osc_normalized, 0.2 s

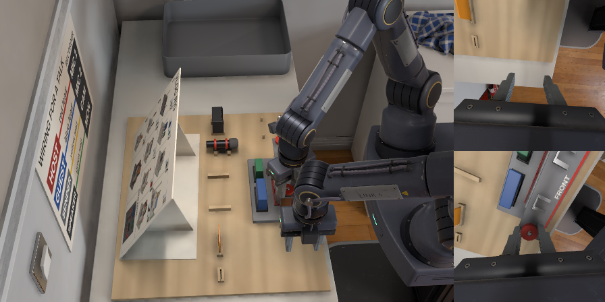R 401 8 133, -1 0 -100, -88 -47 1, 28. L 399 207 199, 0 0 -100, -100 0 0, 50. Base. Camera 596 826 1263, -3 -64 -77, -100 5 0

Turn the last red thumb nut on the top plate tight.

[0.000, 0.000, 0.000, 0.000, 0.000, 0.000, 1.00, 0.000, 0.000, 0.000, 0.000, 0.000, 0.000, 0.09, 0.000, 0.000, 0.000]
